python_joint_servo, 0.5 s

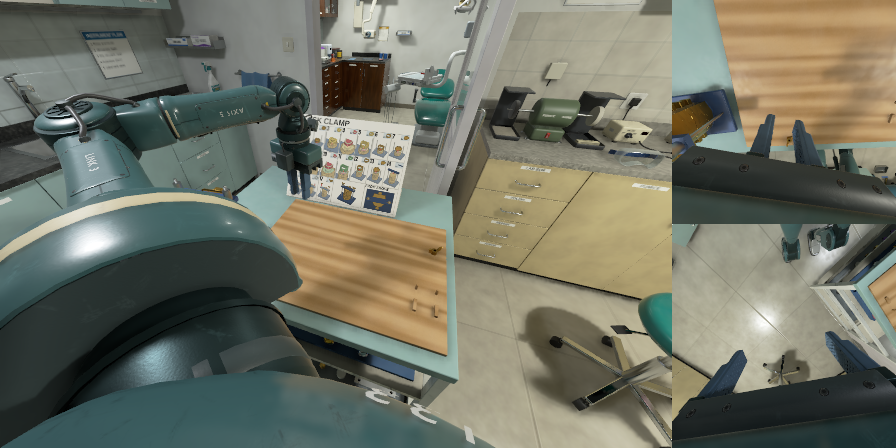R joints -20 138 36 111 -46 80 -139, 384 -244 326, 0 0 -100, 0 100 0, 110. L joints 49 100 -44 108 -83 93 26, 330 500 202, 1 1 -100, 26 -97 -1, 26. Torso joints 439. Base. Head 50 40. Camera 83 65 516, 49 59 -65, 77 -64 0
right.servo_j([-0.356, 2.412, 0.620, 1.935, -0.807, 1.396, -2.431])
right.gripper.move(0.110)
left.servo_j([0.856, 1.737, -0.766, 1.885, -1.452, 1.624, 0.455])
left.gripper.move(0.026)
torso.move(0.439)
base.move(0.000, 0.000, 0.000)
head.move(0.880, 0.706)

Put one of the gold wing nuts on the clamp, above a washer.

left.servo_j([0.910, 1.236, -0.724, 1.791, -1.731, 1.813, 0.445])
